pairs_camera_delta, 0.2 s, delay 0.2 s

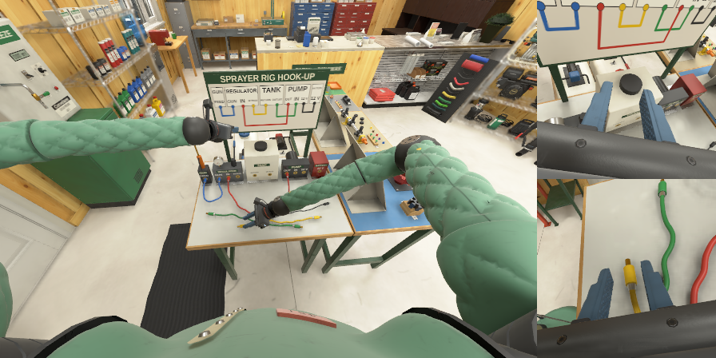R -111 209 868, -82 44 37, -10 -74 66, 34. L -152 -209 736, 36 -30 89, 91 30 -27, 34. Base. Head -1 48. Camera 834, 0 -66 -75

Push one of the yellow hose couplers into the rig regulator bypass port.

R: position x=-10 y=+19 z=+20 rotation rx=+0.3 ry=-0.1 rz=-0.2 | L: position x=+0 y=+0 z=+0 | base forward=+0 left=+0 turn_left=+0.0
